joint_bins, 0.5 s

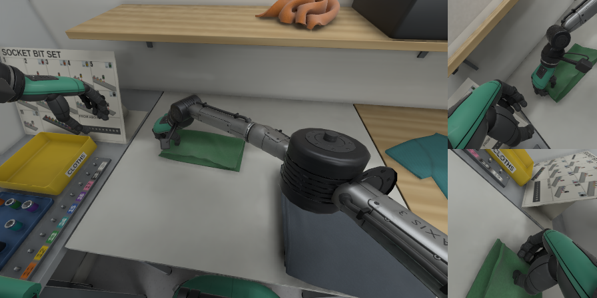R joints 79 -19 -89 37 80 -40 -27, 542 264 818, 20 -1 -98, 21 98 3, 24, tips 14 29 123, 21 68 124, 4 69 125, -13 67 122, -27 68 109. L joints 99 106 -84 127 93 -55 1, 417 366 1010, 7 -2 -100, -94 34 -8, 33, tips 15 -23 125, 21 -71 125, 4 -71 125, -12 -72 122, -27 -74 109. Torso joints 238. Base. Head 8 42. Camera 138 11 1286, 64 10 -76, 14 -99 -2

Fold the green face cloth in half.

127 127 128 127 128 129 127 0 129 135 126 128 122 127 128 123 127 128 124 128 128 125 128 128 128 128 128 128 128 128 89 128 128 128 128 128 128 128 128 128 128 128 128 128 128 128 128 128 128 128 128 128
